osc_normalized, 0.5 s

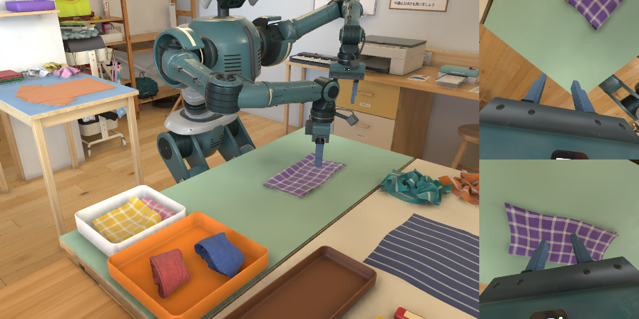R 454 -40 60, -1 -1 -100, 52 -86 1, 45. L 377 214 169, -1 0 -100, -87 -49 1, 49. Base. Camera 1028 -982 565, -62 66 -42, 73 69 -1

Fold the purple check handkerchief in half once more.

[-0.024, 0.267, -0.043, -0.024, -0.002, -0.390, 0.18, 0.000, 0.000, 0.000, 0.000, 0.000, 0.000, 0.10, 0.000, 0.000, 0.000]
